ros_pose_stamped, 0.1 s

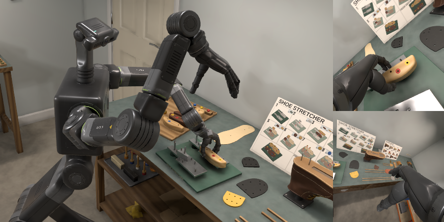R 423 -307 578, 0 0 -100, 100 0 0, 96, tips 15 -12 123, 21 106 124, 4 106 125, -13 107 122, -28 104 102. L 535 108 72, 2 -3 -100, -87 -50 -1, 49, tips 15 -15 124, 24 -79 126, 6 -79 125, -10 -41 59, -22 -41 53. Base. Camera 212 -1266 1022, 7 88 -47, 100 -5 6
right_pose: {position: {x: 0.4226, y: -0.3072, z: 0.5780}, orientation: {x: -0.707, y: -0.707, z: 0.001, w: 0.001}}
right_gripper: {position: 0.0960}
right_thumb: {thumb_x: 0.0150, thumb_y: -0.0120, thumb_z: 0.1231}
right_index: {index_x: 0.0211, index_y: 0.1056, index_z: 0.1242}
right_middle: {middle_x: 0.0040, middle_y: 0.1063, middle_z: 0.1253}
right_ring: {ring_x: -0.0125, ring_y: 0.1067, ring_z: 0.1216}
right_little: {little_x: -0.0281, little_y: 0.1044, little_z: 0.1022}
left_pose: {position: {x: 0.5350, y: 0.1082, z: 0.0721}, orientation: {x: 0.866, y: -0.499, z: 0.016, w: 0.005}}
left_gripper: {position: 0.0490}
left_thumb: {thumb_x: 0.0146, thumb_y: -0.0148, thumb_z: 0.1244}
left_index: {index_x: 0.0241, index_y: -0.0788, index_z: 0.1258}
left_middle: {middle_x: 0.0064, middle_y: -0.0788, middle_z: 0.1252}
left_ring: {ring_x: -0.0101, ring_y: -0.0408, ring_z: 0.0585}
left_little: {little_x: -0.0221, little_y: -0.0410, little_z: 0.0528}
base: {forward: 0.0000, left: 0.0000, turn_left: 0.000}

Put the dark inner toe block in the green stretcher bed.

right_pose: {position: {x: 0.4224, y: -0.3071, z: 0.5781}, orientation: {x: -0.707, y: -0.707, z: 0.001, w: 0.000}}
left_gripper: {position: 0.0502}
left_thumb: {thumb_x: 0.0146, thumb_y: -0.0142, thumb_z: 0.1244}
left_index: {index_x: 0.0240, index_y: -0.0799, index_z: 0.1258}
left_middle: {middle_x: 0.0064, middle_y: -0.0786, middle_z: 0.1252}
left_ring: {ring_x: -0.0101, ring_y: -0.0404, ring_z: 0.0635}
left_little: {little_x: -0.0222, little_y: -0.0400, little_z: 0.0558}
